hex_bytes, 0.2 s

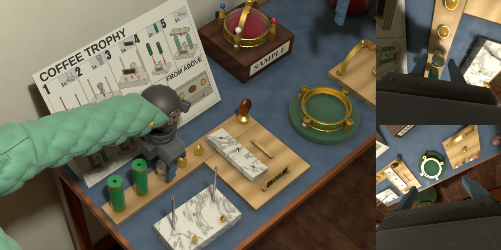R 386 839 997, 0 100 0, 90 0 44, 110. L -54 1095 760, 0 100 0, 65 0 -76, 51. Camera 1935, 0 78 63, 100 0 0

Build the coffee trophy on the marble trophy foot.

8007FF800800800800000805801804800800800E77
